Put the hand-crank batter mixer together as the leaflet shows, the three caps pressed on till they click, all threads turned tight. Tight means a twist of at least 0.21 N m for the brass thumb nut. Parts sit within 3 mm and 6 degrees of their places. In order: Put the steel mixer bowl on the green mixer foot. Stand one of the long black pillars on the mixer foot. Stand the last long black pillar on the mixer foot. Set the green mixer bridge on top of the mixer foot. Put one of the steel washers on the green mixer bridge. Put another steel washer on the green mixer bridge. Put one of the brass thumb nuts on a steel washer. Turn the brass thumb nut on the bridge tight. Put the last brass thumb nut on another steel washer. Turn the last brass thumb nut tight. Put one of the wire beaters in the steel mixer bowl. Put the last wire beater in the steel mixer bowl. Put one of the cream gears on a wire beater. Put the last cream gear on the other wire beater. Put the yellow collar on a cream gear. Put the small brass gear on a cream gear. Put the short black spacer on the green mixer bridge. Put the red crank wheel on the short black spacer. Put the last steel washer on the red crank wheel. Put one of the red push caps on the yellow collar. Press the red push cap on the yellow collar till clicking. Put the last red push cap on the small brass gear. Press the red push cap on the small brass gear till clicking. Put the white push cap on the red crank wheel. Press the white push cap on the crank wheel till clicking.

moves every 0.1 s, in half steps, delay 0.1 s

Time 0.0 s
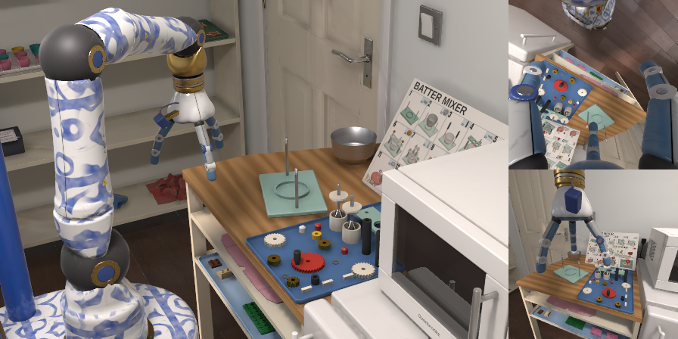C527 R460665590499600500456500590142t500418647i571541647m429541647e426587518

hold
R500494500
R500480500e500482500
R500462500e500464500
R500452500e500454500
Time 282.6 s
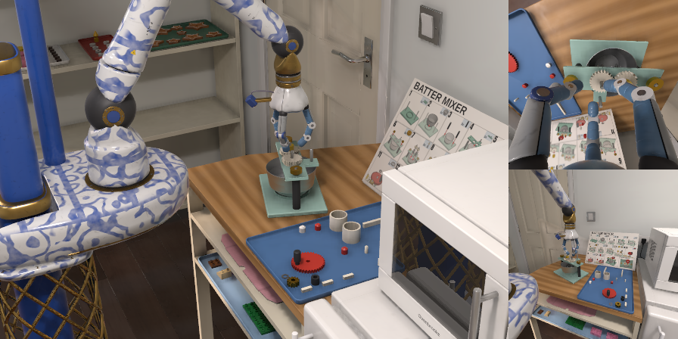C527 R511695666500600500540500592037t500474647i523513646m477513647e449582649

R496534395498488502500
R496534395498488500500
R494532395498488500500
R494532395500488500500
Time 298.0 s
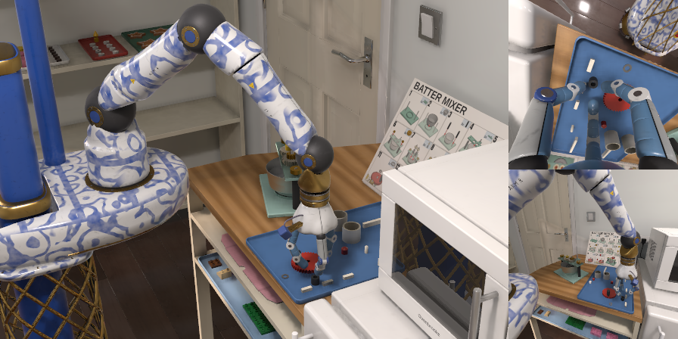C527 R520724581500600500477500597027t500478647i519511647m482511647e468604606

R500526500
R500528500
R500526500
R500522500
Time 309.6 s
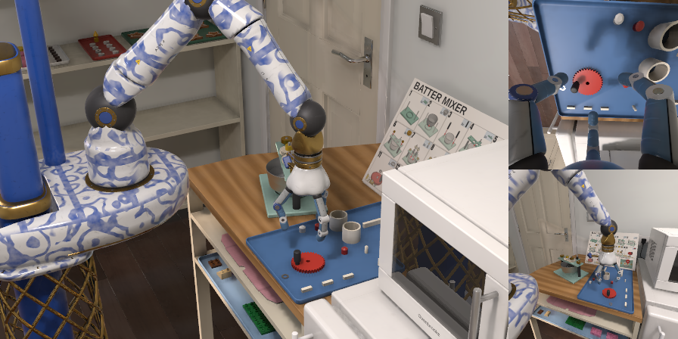C527 R518716603500600500600500490083t500450646i543525647m457525646e469595634

R497524474498510500500
R499518490
R500510500
R500504500500500498500
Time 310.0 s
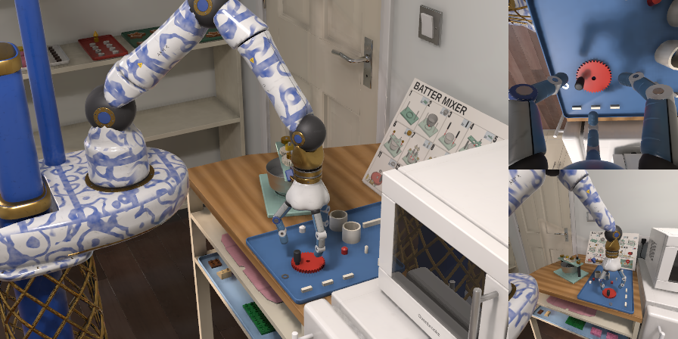C527 R518721599499600500599501484083t500450646i543525647m457525646e472598630

hold
hold
hold
R500508502
R500518502
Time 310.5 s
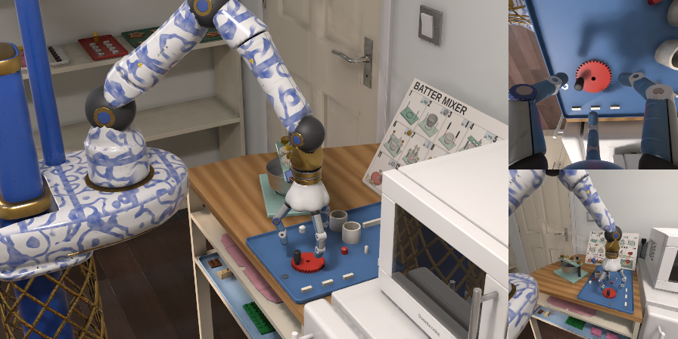C527 R518721599500600500599500484083t500450646i543525647m457525646e472599630

R500528502
R502530502
R500532500
R500530500
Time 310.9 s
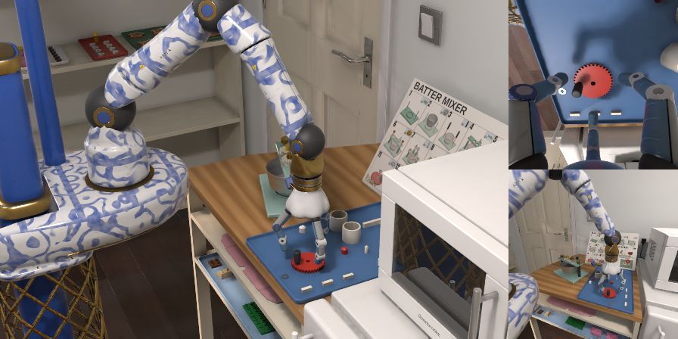C527 R518726599500600500599500484083t500450646i543525647m457525646e474601629

R500528500
R500522500
R500516500
R500510500
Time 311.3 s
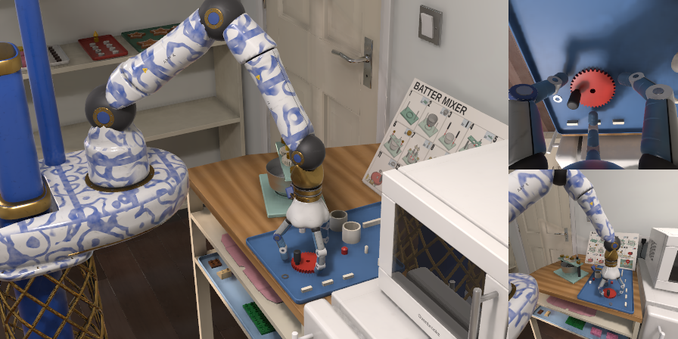C527 R518732599500600500599500484083t500450646i543525647m457525646e477605628

hold
hold
hold
hold
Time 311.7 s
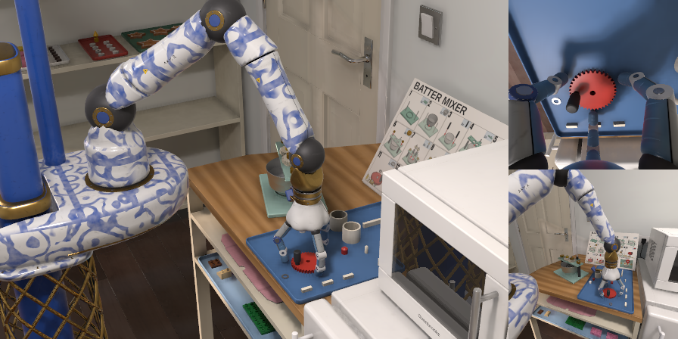C527 R518733599501600500599499484083t500450646i543525646m457525646e477605627

Rt500505500i496498500m504498500
hold
Rt500505500m504498500
Rt500505500i496498500m504498500
Rt500505500i496498500m504497500
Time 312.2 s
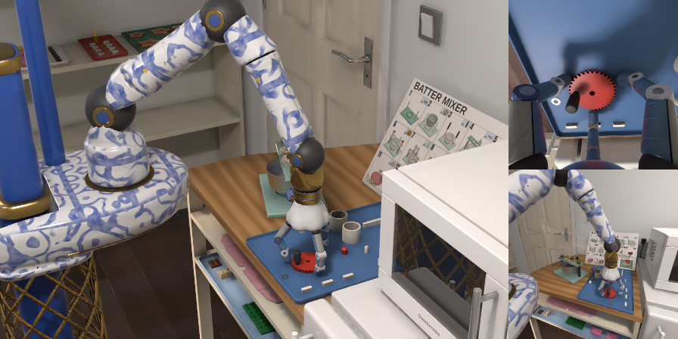C527 R518733599501600500599499484076t500455646i542524646m460523646e477605627

Rt500505500i496498500m504497500
Rt500505500i496498500m504498500
Rt500499500i496498500m500501500
Ri496498500m499501500
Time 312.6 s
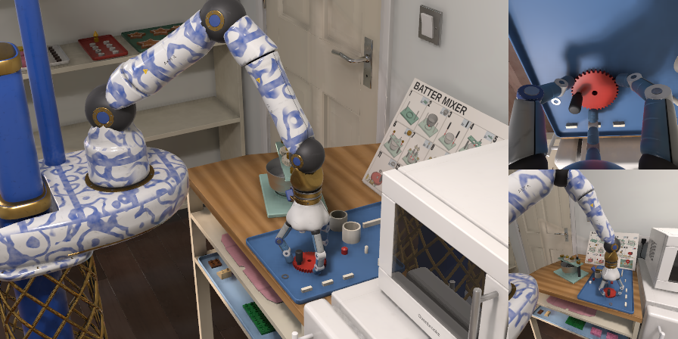C527 R518733599501600500599499484068t500461647i540523646m464521647e477605627

Ri496498500
Rt500499500
Ri496498500
hold
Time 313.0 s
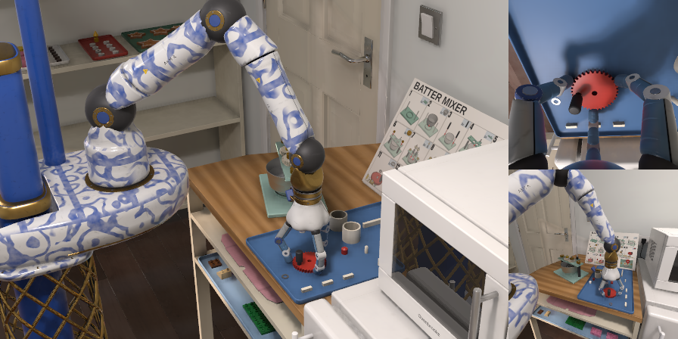C527 R518733599501600500599499484069t500458647i538522646m463521647e477605627

Ri496498500
hold
Ri496498500
hold
Ri496498500
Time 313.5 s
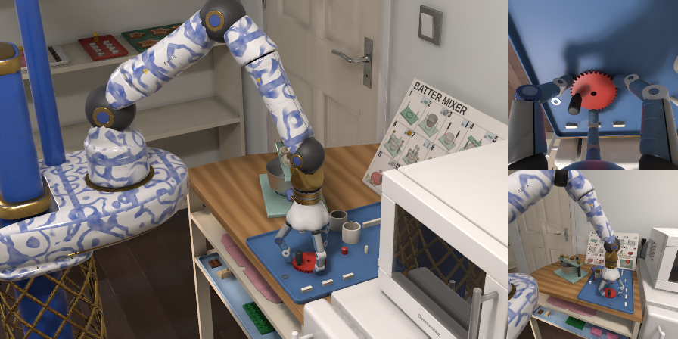C527 R518733599501600500599499484068t500458647i536521646m463522647e477605627

hold
Ri500500501
Rt500504499i496498499m505497499
Rt500508498i492495498m510494498
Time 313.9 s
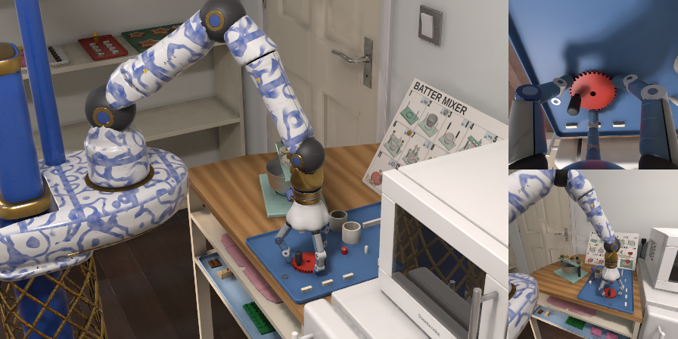C527 R518733599501600500599499484068t500458647i535520646m463522647e477605627

Rt500509498i488493497m512493497
Ri489494498m511494498
hold
R500502500
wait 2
R500490502
R500474504500498502500
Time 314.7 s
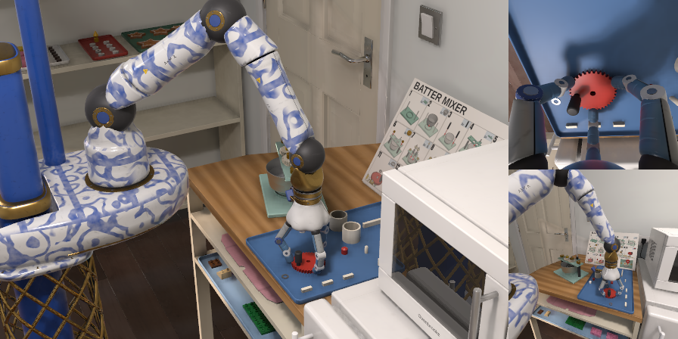C527 R518733599500600500599500484063t500461646i534519646m465520646e478605627

R503458514500492500500
R507450531500486500500
R511448553500476500500
R515450572500468502500
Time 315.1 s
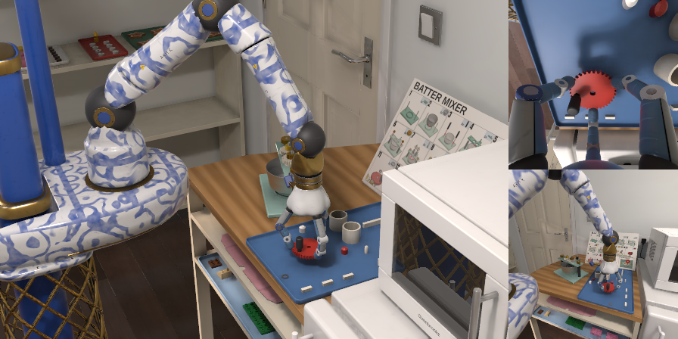C527 R519724604501600500600499491063t500461646i534519646m465520646e474601630

R517454578500464502500
R517460576500464500500
R515464574500464500500
R515464572500462502500
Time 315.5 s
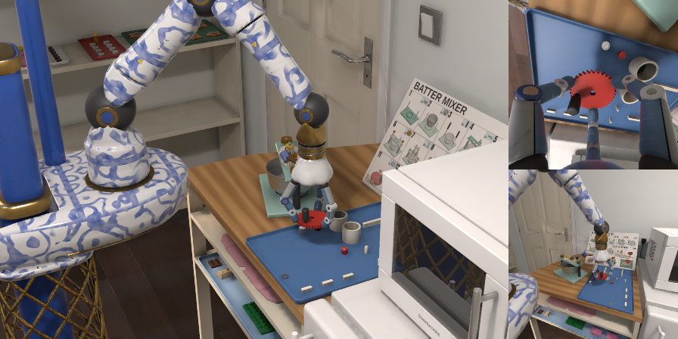C527 R522715619501600500599500517063t500461646i534519646m465520646e469595638

R516464568500462502500
R514466564502462500500
R514468564502462500500
R514468564500464500500
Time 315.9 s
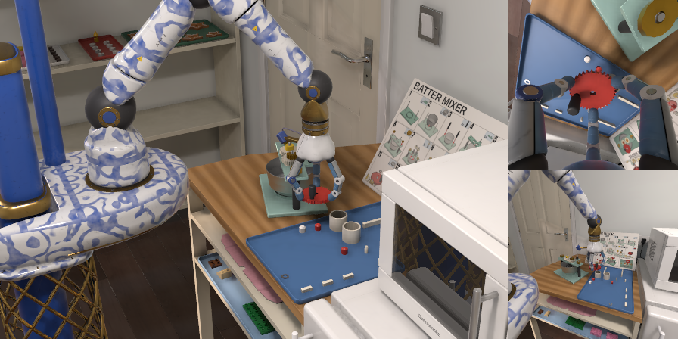C527 R525708633500600500590500543063t500461646i534519646m465520646e465591643

R516468564500464500500
R514466566500462500500
R514466566500462500500
R513466570500464500500
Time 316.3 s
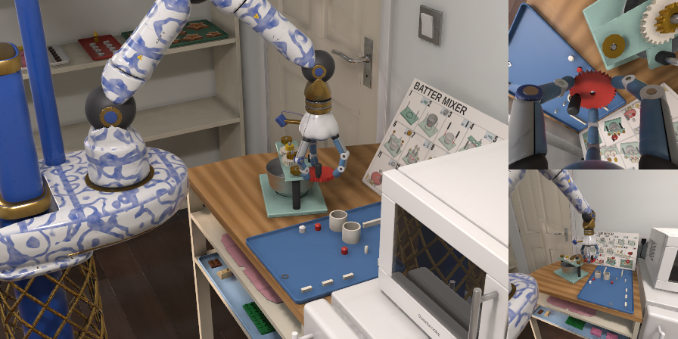C527 R528701647501600499575500566063t500461646i534519646m465520646e463590647

R515464574502464502500
R517460578502464502500
R517460578500466500500
R517466576500470500500
